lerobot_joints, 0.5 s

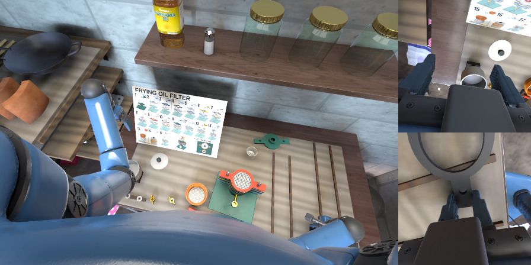R joints 61 -7 86 0 -79 36, 223 -474 805, 0 1 -100, -99 13 0, 27. L joints 31 16 99 0 -115 -31, 457 445 1030, 0 0 -100, 0 -100 0, 94. Torso joints 825. Base. Camera 95 13 1734, 48 10 -87, 19 -98 0
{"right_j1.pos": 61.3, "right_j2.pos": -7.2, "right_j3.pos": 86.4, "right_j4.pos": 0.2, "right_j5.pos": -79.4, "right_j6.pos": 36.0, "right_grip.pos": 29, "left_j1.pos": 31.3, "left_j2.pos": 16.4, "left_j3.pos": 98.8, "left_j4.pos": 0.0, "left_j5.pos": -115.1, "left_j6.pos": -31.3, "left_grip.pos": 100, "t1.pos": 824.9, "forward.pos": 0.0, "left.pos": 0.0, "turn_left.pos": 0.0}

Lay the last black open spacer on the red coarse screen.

{"right_j1.pos": 52.0, "right_j2.pos": -9.6, "right_j3.pos": 100.8, "right_j4.pos": 0.0, "right_j5.pos": -92.1, "right_j6.pos": 45.3, "right_grip.pos": 0, "left_j1.pos": 31.3, "left_j2.pos": 16.4, "left_j3.pos": 98.7, "left_j4.pos": 0.0, "left_j5.pos": -115.1, "left_j6.pos": -31.3, "left_grip.pos": 100, "t1.pos": 825.0, "forward.pos": 0.0, "left.pos": 0.0, "turn_left.pos": 0.0}
